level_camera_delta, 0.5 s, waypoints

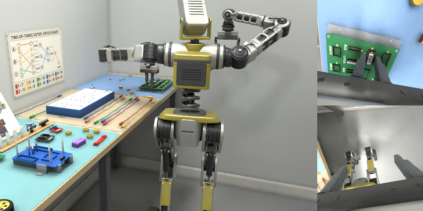R 395 269 1887, 1 100 0, 99 -1 -16, 110. L -47 496 2007, 0 100 1, -95 0 32, 22. Base. Camera 536, 1 30 95, 100 -2 0

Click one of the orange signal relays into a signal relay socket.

R500500500500500501500 L478472496499502500507 B500500500
